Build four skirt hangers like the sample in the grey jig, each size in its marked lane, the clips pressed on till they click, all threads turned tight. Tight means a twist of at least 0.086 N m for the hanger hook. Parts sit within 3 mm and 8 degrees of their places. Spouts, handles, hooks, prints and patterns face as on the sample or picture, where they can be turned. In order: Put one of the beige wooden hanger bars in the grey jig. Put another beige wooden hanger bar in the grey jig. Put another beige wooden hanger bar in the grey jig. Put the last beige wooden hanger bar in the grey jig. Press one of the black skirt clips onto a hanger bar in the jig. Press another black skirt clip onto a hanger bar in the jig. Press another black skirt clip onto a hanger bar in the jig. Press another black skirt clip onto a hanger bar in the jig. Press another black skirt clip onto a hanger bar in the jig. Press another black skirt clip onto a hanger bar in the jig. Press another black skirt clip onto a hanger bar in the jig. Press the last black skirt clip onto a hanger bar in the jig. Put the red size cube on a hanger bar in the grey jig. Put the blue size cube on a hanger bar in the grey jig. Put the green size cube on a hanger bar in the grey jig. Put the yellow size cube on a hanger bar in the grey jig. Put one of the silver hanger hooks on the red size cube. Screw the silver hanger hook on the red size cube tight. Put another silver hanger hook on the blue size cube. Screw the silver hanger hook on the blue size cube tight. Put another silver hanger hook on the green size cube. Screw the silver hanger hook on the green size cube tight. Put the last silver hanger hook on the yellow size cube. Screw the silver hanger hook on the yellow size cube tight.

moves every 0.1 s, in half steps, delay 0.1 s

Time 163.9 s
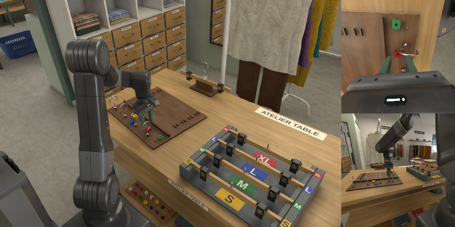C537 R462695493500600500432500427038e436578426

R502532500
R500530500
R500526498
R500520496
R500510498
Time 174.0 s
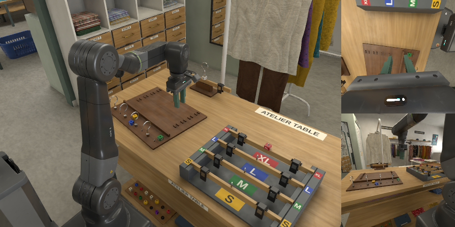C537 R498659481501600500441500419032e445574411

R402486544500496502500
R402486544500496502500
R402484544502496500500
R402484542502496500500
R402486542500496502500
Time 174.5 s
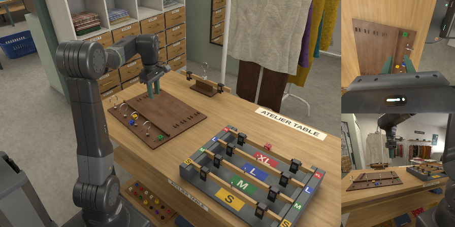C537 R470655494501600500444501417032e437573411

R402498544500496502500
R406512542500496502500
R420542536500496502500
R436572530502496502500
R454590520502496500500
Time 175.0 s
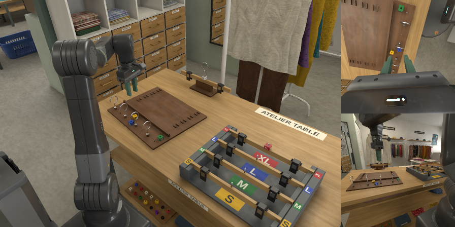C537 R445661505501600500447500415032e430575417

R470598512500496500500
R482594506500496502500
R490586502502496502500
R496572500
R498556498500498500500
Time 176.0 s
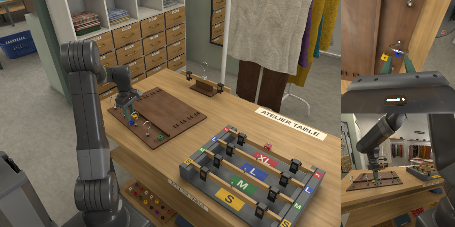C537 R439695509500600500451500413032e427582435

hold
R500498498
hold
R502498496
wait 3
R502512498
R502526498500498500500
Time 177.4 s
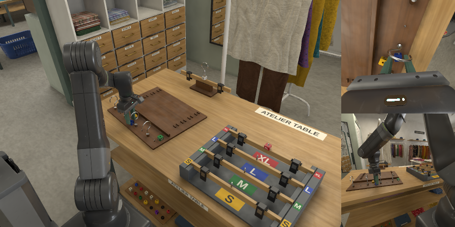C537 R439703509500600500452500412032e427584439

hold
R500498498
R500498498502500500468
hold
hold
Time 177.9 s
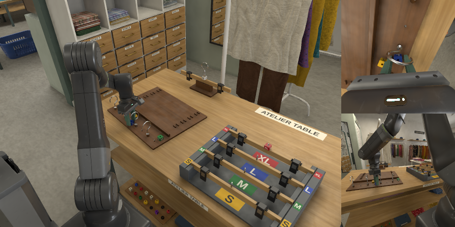C537 R439704508500600500452500412032e427585440

hold
hold
hold
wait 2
R500480498
R500456498
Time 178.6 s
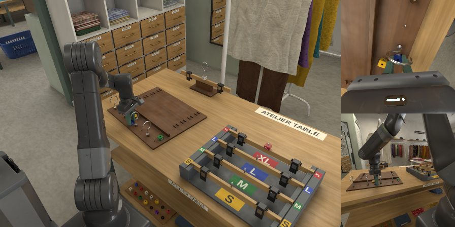C537 R439704508500600500452500412021e427585439

R504428496500502500500
R510408492500504500500
R518400486500504500500
R528404480500504500500
R548416470500504500500
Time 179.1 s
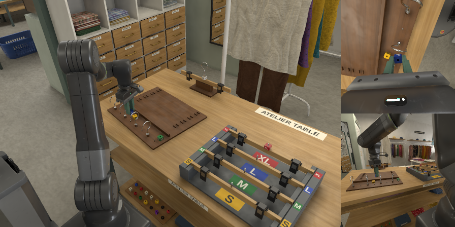C537 R441684507500600501450501414021e428579428

R564432460500504500500
R576458450498504500500
R586480444498504500500
R590494444500504500500
R588498444500504498500
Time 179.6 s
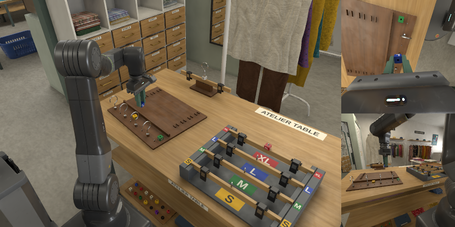C537 R459669496500600500446500416021e434574414

R588502444500504498500
R590502442500506498500
R590502442
R588500444500504500500
R588502444500504500500
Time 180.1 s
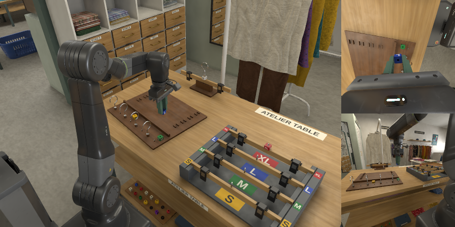C537 R484669480500600501443500418021e439573408

R588502444498504498500
R588500444498504498500
R588500444500504498500
R590502444500504498500
R588502444500504500500
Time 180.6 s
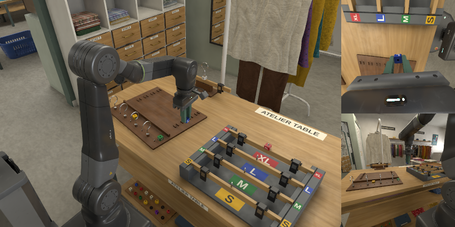C537 R509670464500600501440500420021e447573407

R588502444500504500500
R588502444498506498500
R588500444
R588500444500504498500
R586502444500504500500
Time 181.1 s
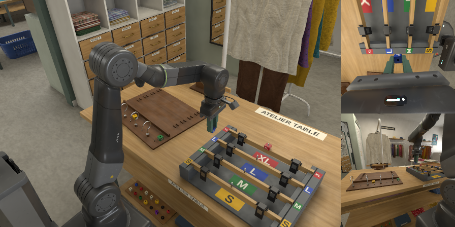C537 R534670449500600500436500423021e459576408

R586502446500504500500
R586502446500504498500
R584502446500504498500
R576506450500504498500
R566512456500504500500
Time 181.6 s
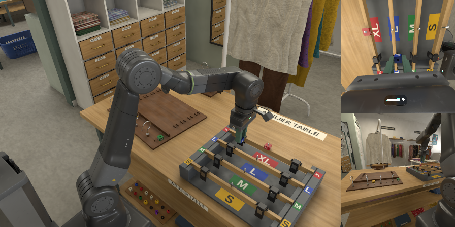C537 R559671434500600501434500425021e475582408

R550518466500504500500
R536524476
R520522486498502498500
R508518494
R500510498
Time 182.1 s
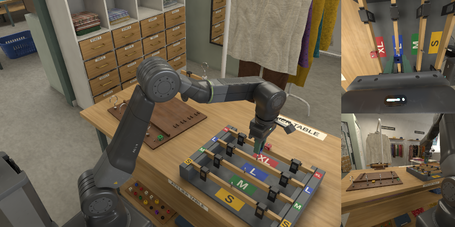C537 R572677425500600500431500427021e486588408

hold
R498498500
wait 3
R496498500
R494498502
hold
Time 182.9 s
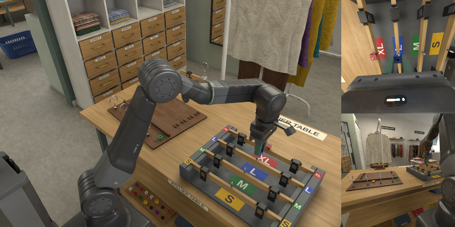C537 R572678425500600500431500427021e487589408

hold
hold
R498506500
R496514500
R496518500
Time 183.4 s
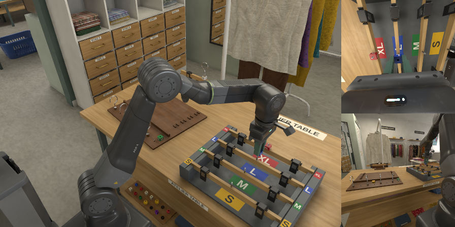C537 R572679425500600500431500427021e487589408

R496518500
R498518500
R498518500
R498518498
R498516500
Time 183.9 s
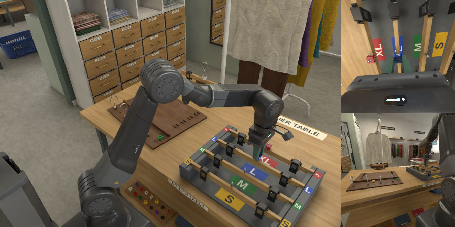C537 R572685425500600500431500427021e488590409

R498508500
hold
hold
R498498500502500500517
hold
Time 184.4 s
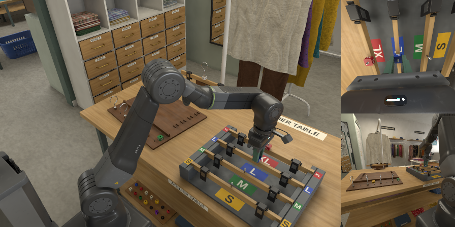C537 R572687425500600500431500427021e489590409

hold
hold
hold
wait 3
R496482500
R494464500500500500490
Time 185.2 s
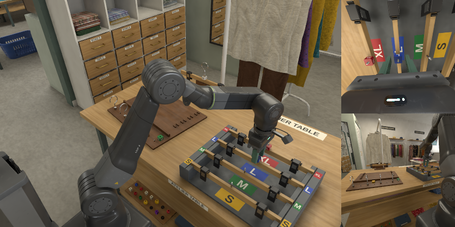C537 R572687425500600501431500427038e489590409

R480462508
R462468520
R438478534498502500500
R418490544500504500500
R408498548500504500500
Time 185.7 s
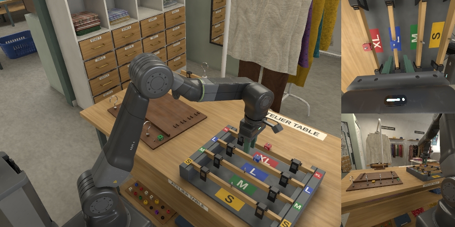C537 R562679431500600500430500428028e481585409

R406502550
R406504550500502500500
R406504550500504500500
R408504550
R408504550502504500500
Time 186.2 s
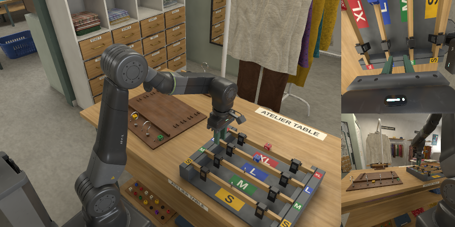C537 R536680445501600500428500430028e464578409

R408504548
R406504548500502502500
R408504550500504502500
R408504550
R408504548500502500500
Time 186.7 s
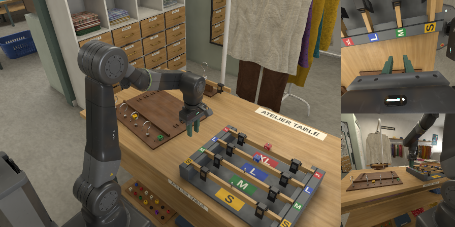C537 R511682459501600500426500433028e451575409

R408504548500504500500
R410508548
R414512548502502502500
R422520542502504502500
R434530534
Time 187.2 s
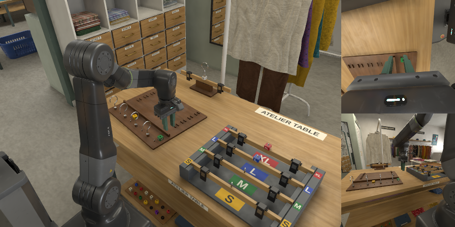C537 R486684473501600500424501435028e442573410

R454536524
R472538516500502500500
R486532508
R494522502
R498512498
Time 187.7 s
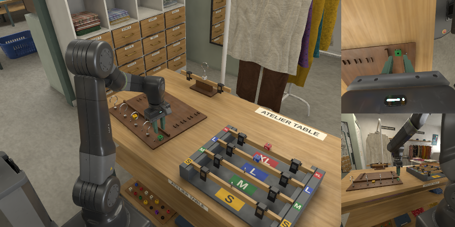C537 R477694478501600500423501436028e440575417

hold
hold
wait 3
R502500498
hold
hold
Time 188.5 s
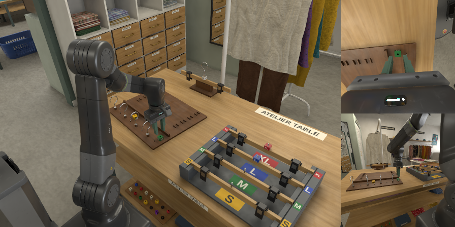C537 R477695478501600500423501436028e441576418

hold
R502512498500502502500
R502528500
R500534500500502500500
R500532498
R500526498
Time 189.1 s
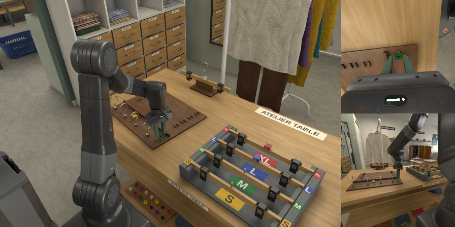C537 R477700478500600500422500437028e442577422

R500522498
R500512500
hold
hold
R498498498500500500472
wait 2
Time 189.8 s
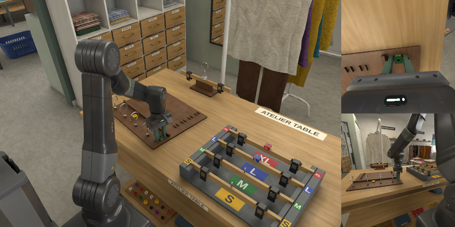C537 R477705478500600500422500437028e443578425

hold
hold
R500500498
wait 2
R502480498
R504460494
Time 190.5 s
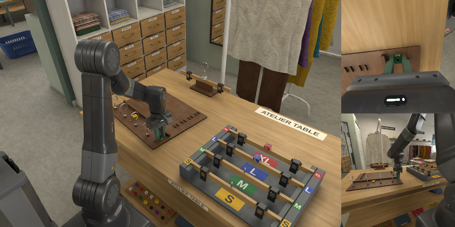C537 R477704478500600500422500437021e443578425

R520446480502498500500
R542442464
R560450448500498500500
R572464438498496500500
R578474432498496500500
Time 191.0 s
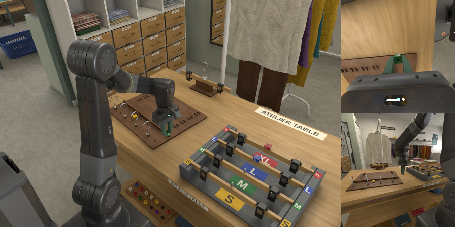C537 R488691469500600501423500436021e443574413

R580478432500496498500
R580480432500496498500
R580480432
R580482432498496500500
R582482432
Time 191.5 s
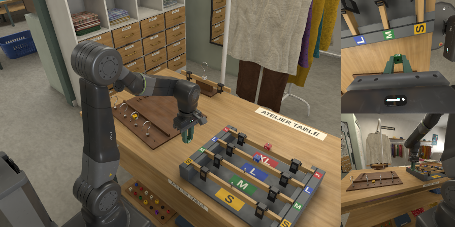C537 R510685450499600501425500434021e448573406

R582480430500496498500
R580480432500496498500
R580482432498496498500
R580482432498496498500
R578480432500496500500
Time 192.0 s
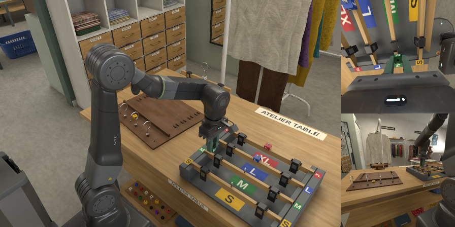C537 R532680431500600500428500431021e457575403

R576482434500496500500
R572486440
R564492446498498498500
R550498454498496498500
R538504464
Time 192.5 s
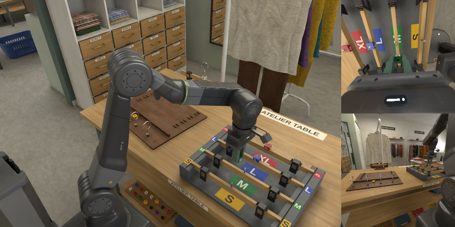C537 R552676414500600500430500428021e469578400

R524510478
R514512490
R504508496500500500500
hold
hold
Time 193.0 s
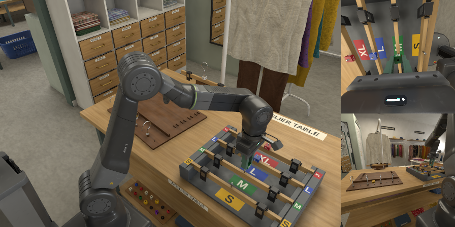C537 R558679410500600500431500428021e475580400

hold
hold
R496498502
R494498502
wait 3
R498508500
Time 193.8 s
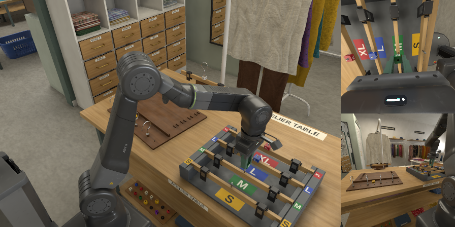C537 R557679410500600500431500428021e474580400

R496516500
R496518500
R498518500
R498520500
R498520500
